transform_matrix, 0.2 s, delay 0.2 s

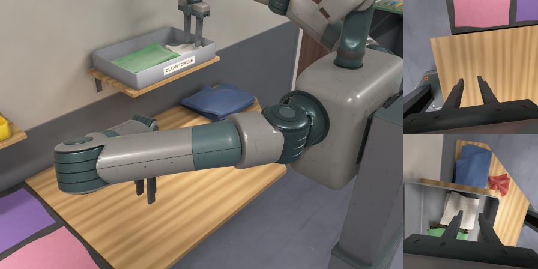R 793 -211 422, 7 0 -100, -100 0 -7, 47. L 472 338 152, 7 0 -100, 100 0 7, 42. Base. Camera -296 901 1015, 57 -61 -56, -73 -68 0
right matrix: 0.003 -0.998 0.068 0.793 -1.000 -0.003 -0.001 -0.211 0.001 -0.068 -0.998 0.422; gripper: 0.047
left matrix: -0.003 0.998 0.070 0.472 1.000 0.003 0.003 0.338 0.003 0.070 -0.998 0.152; gripper: 0.042
base: 0.000 0.000 0.000

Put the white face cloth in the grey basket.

right matrix: 0.002 -0.997 0.072 0.792 -1.000 -0.002 -0.005 -0.212 0.005 -0.072 -0.997 0.374
left matrix: -0.003 0.998 0.069 0.472 1.000 0.003 0.003 0.337 0.003 0.069 -0.998 0.152
